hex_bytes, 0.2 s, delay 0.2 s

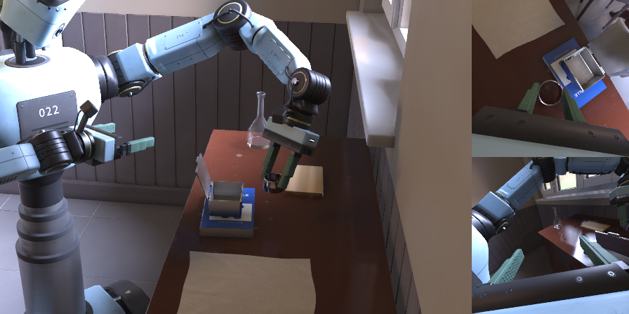R -223 576 1293, 60 16 78, 79 -1 -61, 110. L 94 645 1232, -32 90 -29, -67 0 74, 43. Camera 1583, 1 44 90, 100 -2 0

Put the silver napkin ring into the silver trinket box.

80080080080080080000092C8B880E6D27EFA90B1E
